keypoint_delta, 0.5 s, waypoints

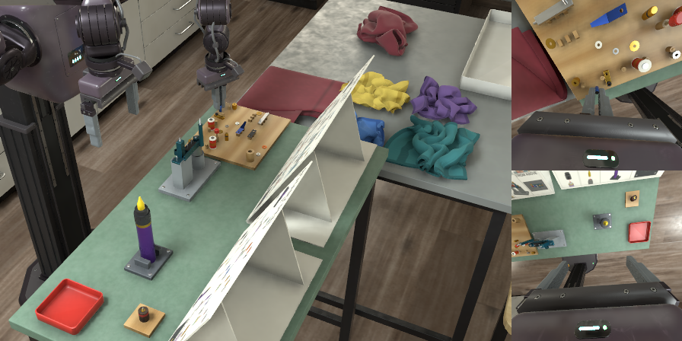R -268 719 1019, 0 100 0, -44 0 -90, 110. L -99 1013 1534, 0 100 0, -81 0 -59, 6. Base. Camera 1047, 0 63 77, 100 0 0

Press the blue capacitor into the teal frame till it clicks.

R500500501 L485445450505500503495500496 B500500500
